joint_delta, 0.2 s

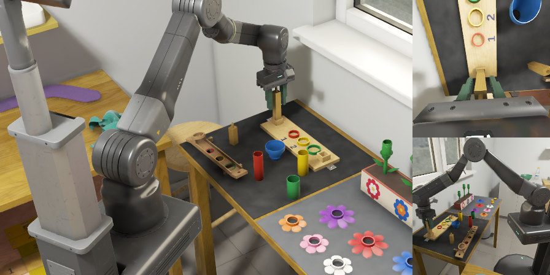R joints 1 64 55 0 61 -61, 718 -77 827, 0 0 -100, -86 51 0, 39. Torso joints 454. Base. Camera -940 -897 1966, 69 46 -56, 50 -86 -9

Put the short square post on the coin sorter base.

R500493500500507500500
